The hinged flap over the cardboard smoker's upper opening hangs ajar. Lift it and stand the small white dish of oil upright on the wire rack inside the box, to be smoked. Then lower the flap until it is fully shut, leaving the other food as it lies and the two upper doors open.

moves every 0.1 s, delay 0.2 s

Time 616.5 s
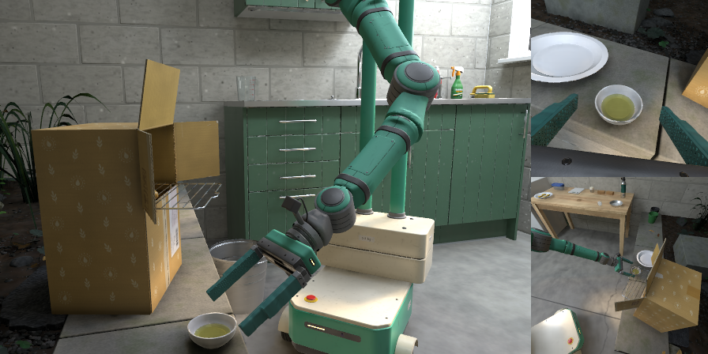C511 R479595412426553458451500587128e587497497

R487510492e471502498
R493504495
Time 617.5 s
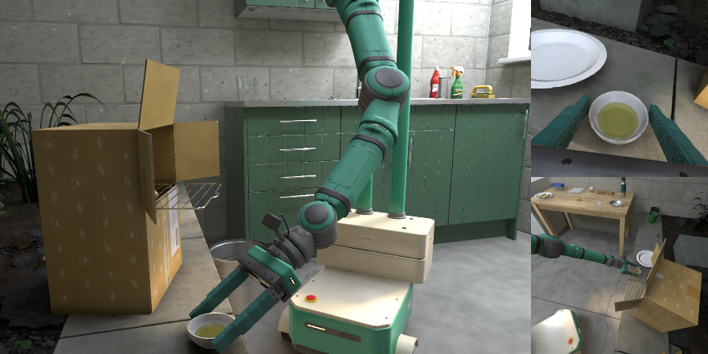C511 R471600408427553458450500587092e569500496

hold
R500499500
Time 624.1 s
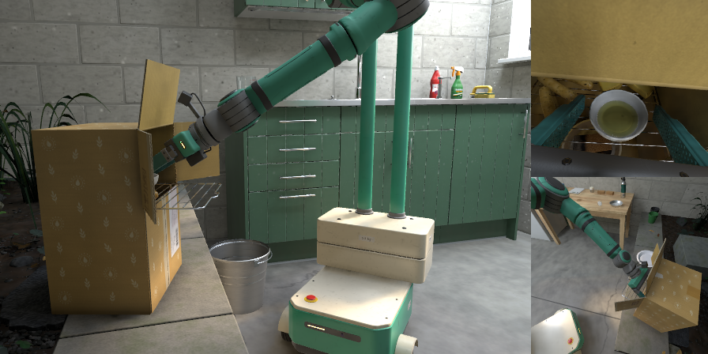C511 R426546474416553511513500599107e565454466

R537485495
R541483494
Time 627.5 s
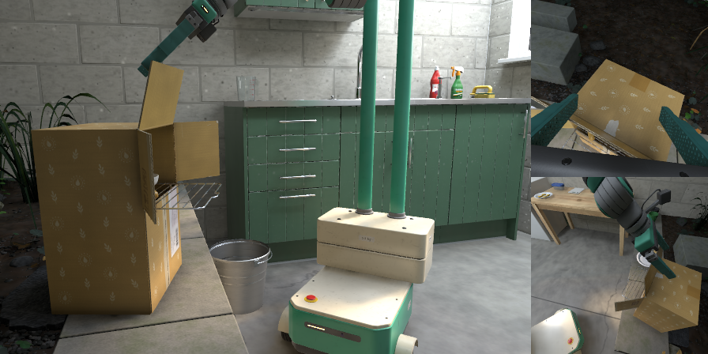C511 R438488463432569476467500594128e568390466

R527522500
R529528501500500501500
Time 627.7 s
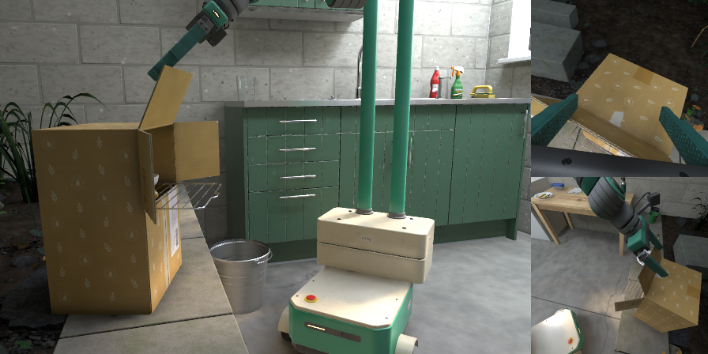C511 R444491463432569476467500594128e573392465

R527533501499500503500
R524536500499499504500
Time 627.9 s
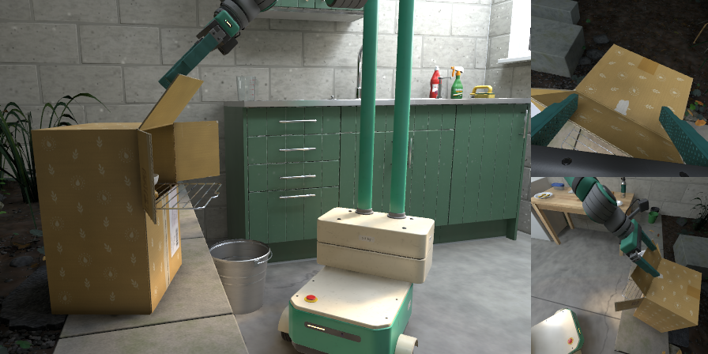C511 R450496463432569476467500594128e578396465

R518539500499500505500
R513541499498500506500
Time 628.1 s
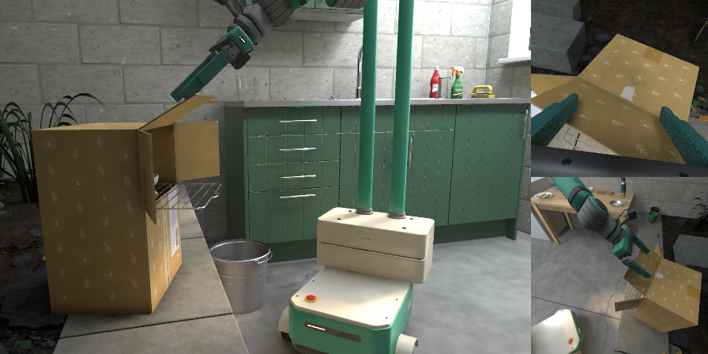C511 R455504463430567475466500594128e586405465

R507543499497500506500
R502544500498500506500e521572518
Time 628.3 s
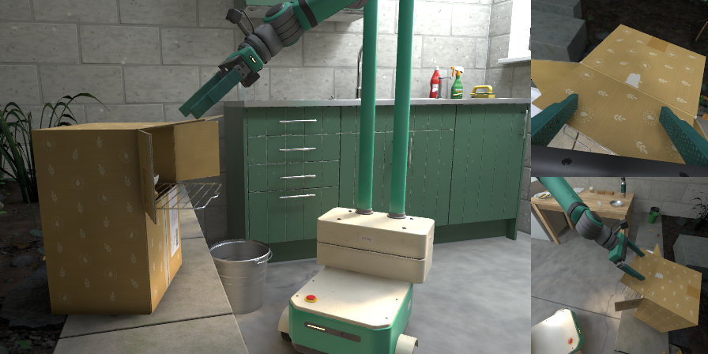C511 R459512463428564475467500594128e593418466

R495542501498500506500e512569520
R489540501498499505500
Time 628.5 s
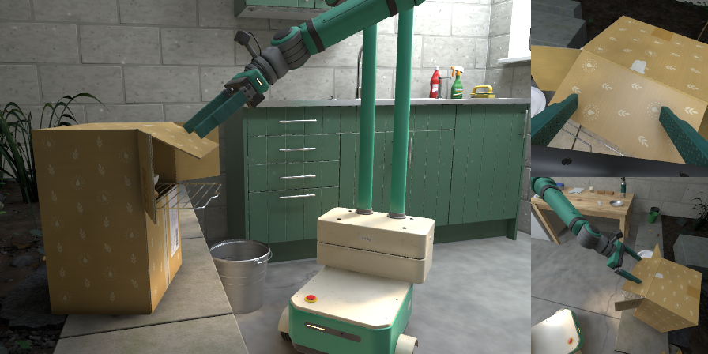C511 R460521463425560473467500594128e599432469

R485533501499499504500
R485526500499500502500
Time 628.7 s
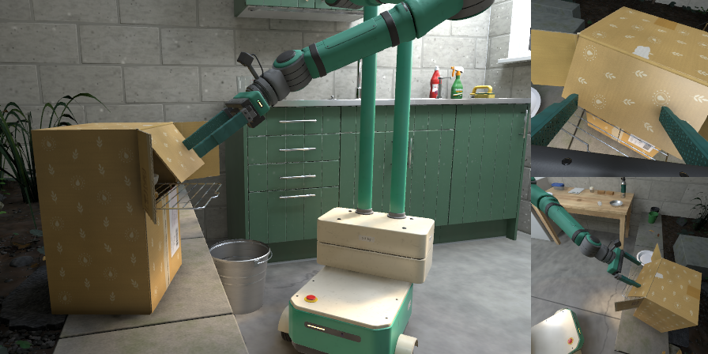C511 R459530463422557473467500594128e602447473

R487517500
R489510501
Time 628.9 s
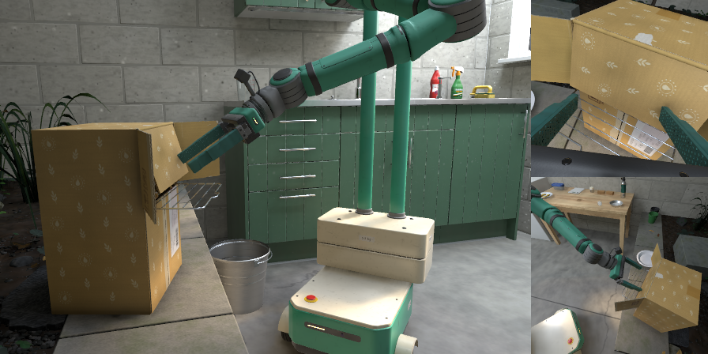C511 R455537463421554472466499594128e601458476

R491506500
R492505500
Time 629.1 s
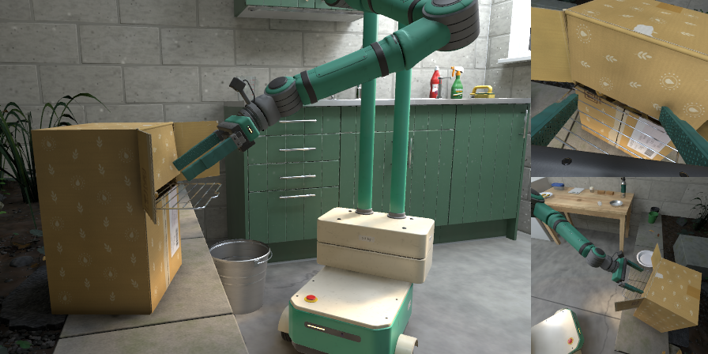C511 R453540463421554472467500594128e598462477

R495503499
R498501499
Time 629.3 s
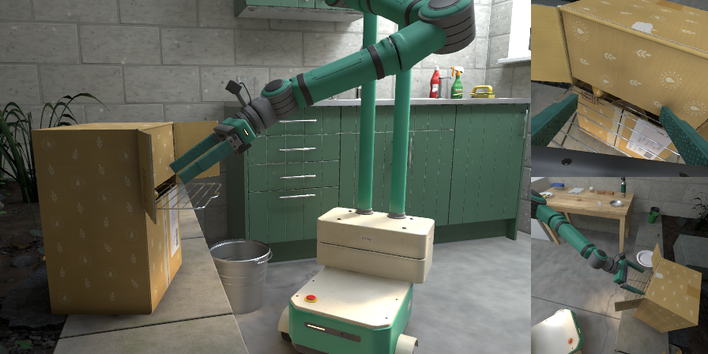C511 R451541463421554472467500594128e596464476

hold
hold
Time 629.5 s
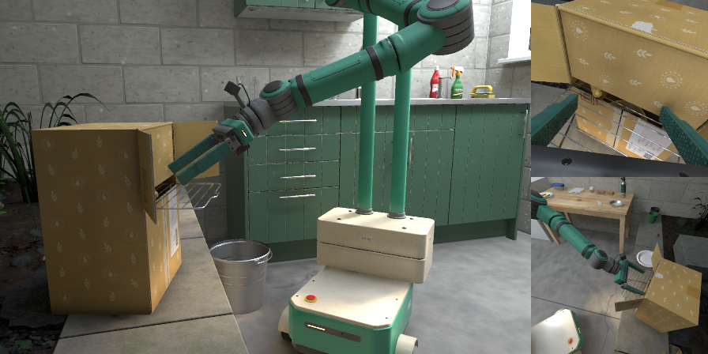C511 R450542464420554473467500594127e595464476

hold
hold
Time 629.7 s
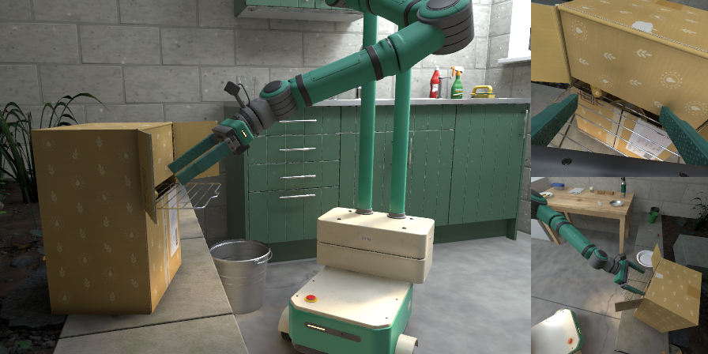C511 R450542464420554473467499594128e595464476

hold
hold
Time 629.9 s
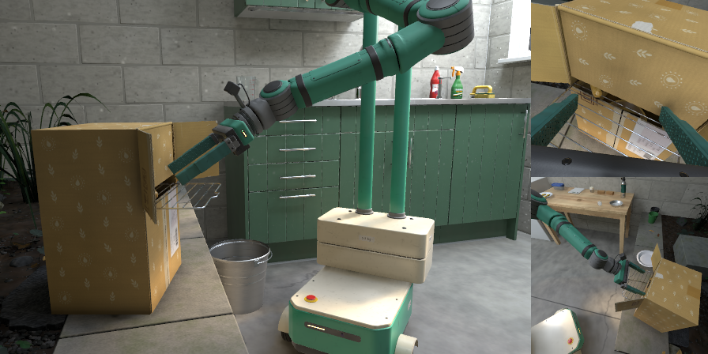C511 R450542464420554473467499594128e595464476

R504498500
R509496502
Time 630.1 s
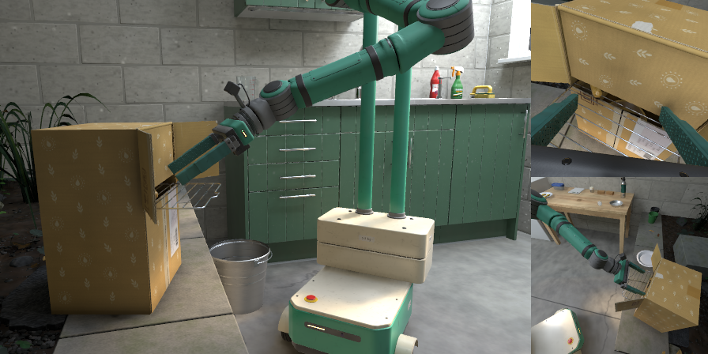C511 R450542464420554473467499594128e595464476

R519490505
R528486507
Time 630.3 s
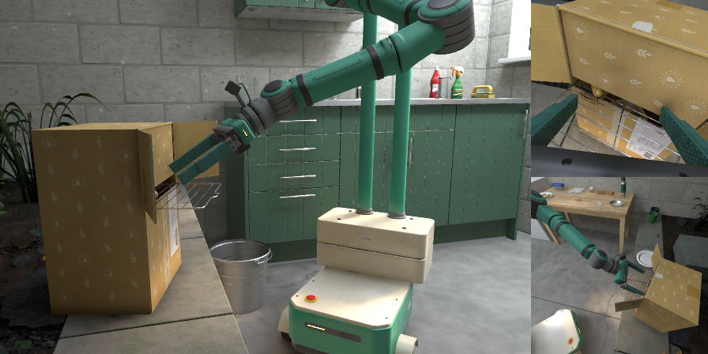C511 R451541464421554472467500594128e595464476

R536482509
R540480509
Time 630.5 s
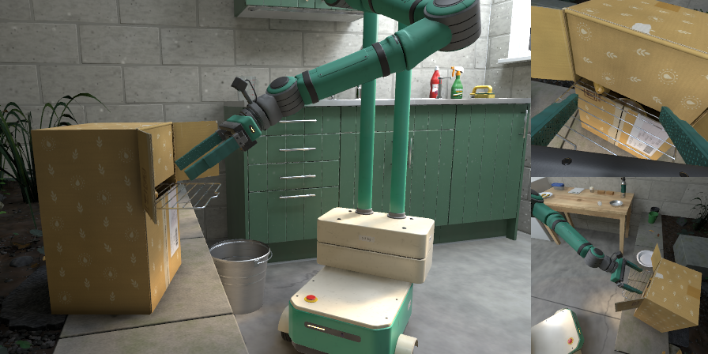C511 R456539465421554472466500594128e599462477

R538481509
R532484508e532484514
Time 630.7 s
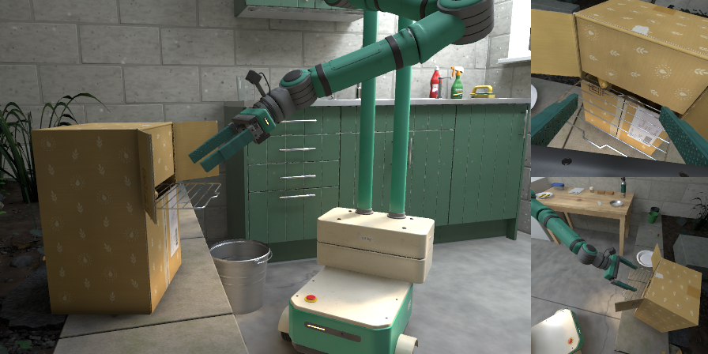C511 R464535467421554472466500594128e606459479

R522489506
R514494504
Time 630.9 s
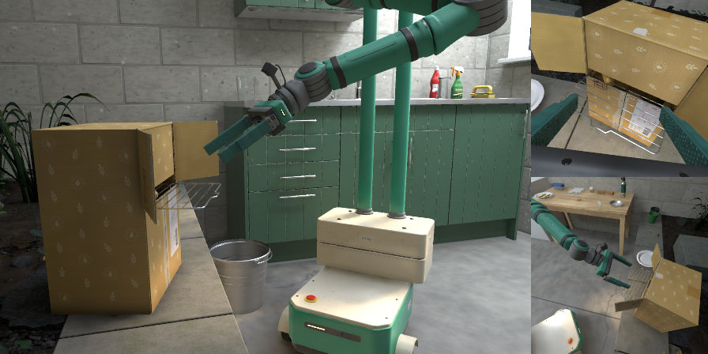C511 R472531469421554471466500594128e615454482

R506497502
hold
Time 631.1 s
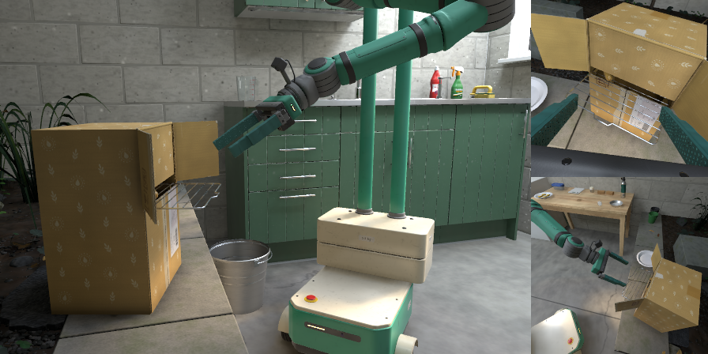C511 R476529470421554472466500594128e620452484

hold
hold
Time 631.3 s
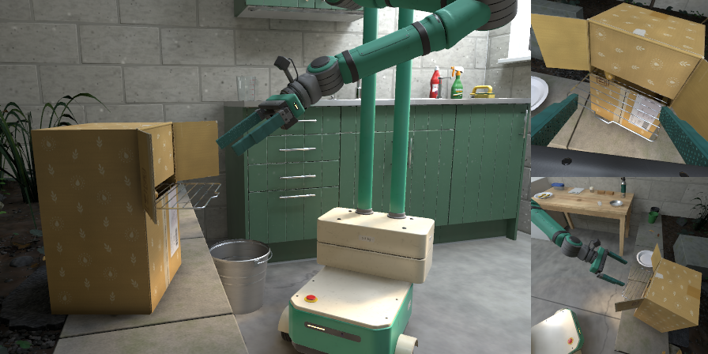C511 R477528470421554472466500594128e622450485

hold
hold
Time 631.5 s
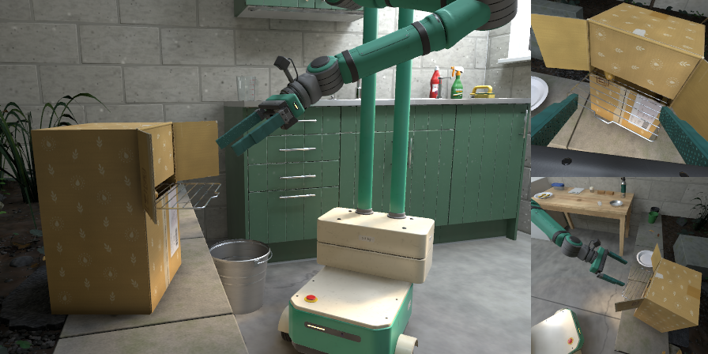C511 R477528470421554472466500594128e622450485

hold
hold
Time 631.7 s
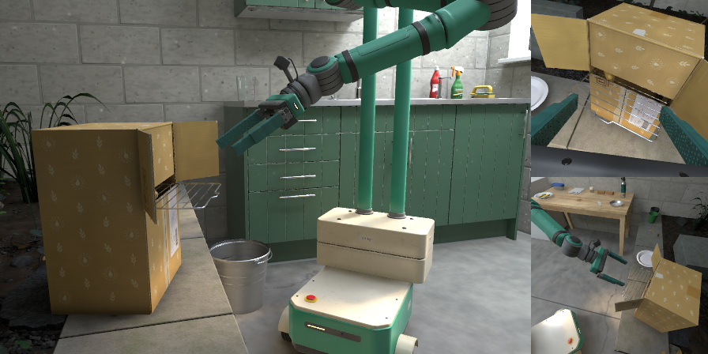C511 R477528470421554472466500594128e622450485

hold
hold
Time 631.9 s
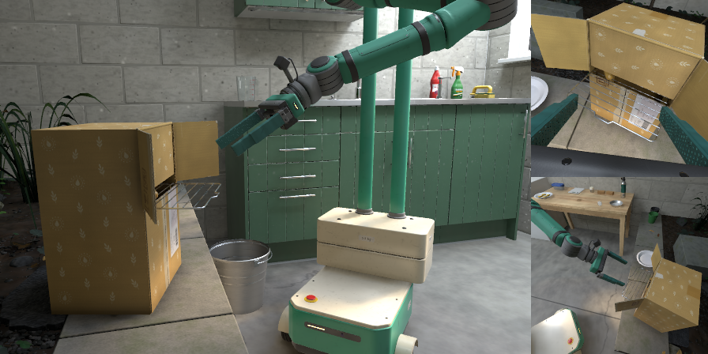C511 R477528470421554472466500594128e622450485

hold
hold
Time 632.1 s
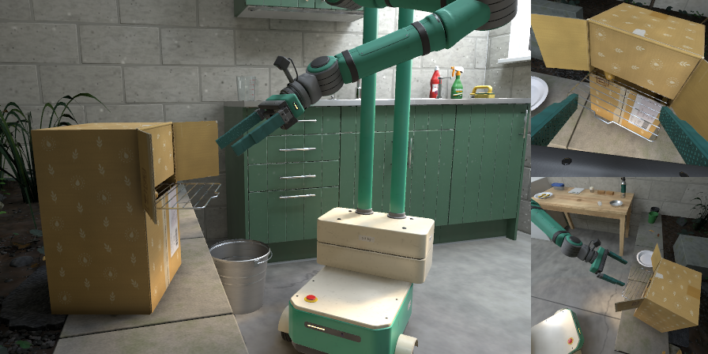C511 R477528470421554472466500594128e622450485

hold
hold
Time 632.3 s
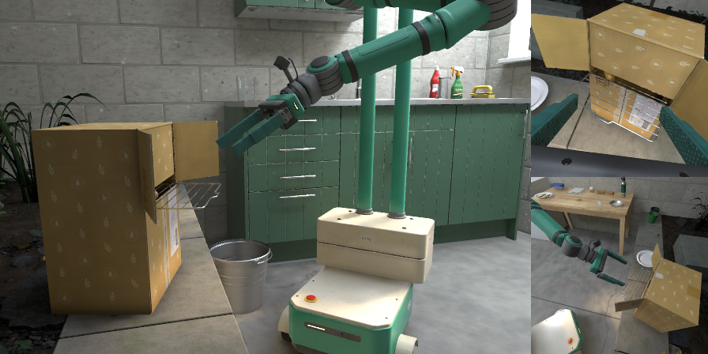C511 R477528470421554472466500594128e622450485

hold
hold
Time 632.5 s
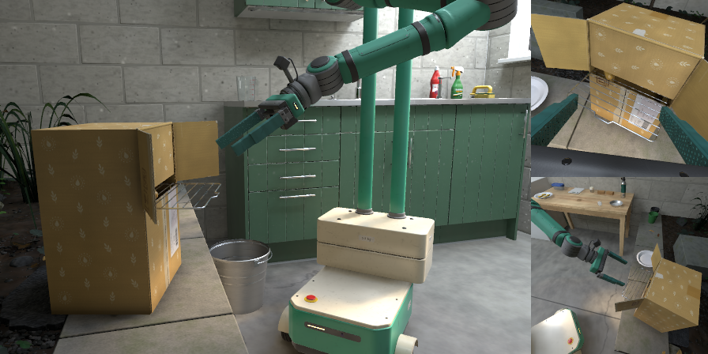C511 R477528470421554472466500594128e622450485

hold
hold
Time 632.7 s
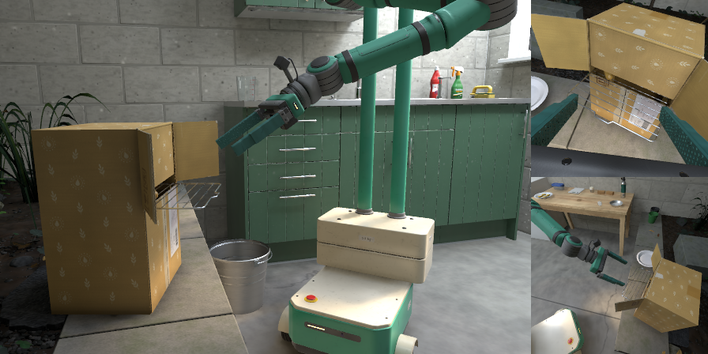C511 R477528470421554472466500594128e622450485

done
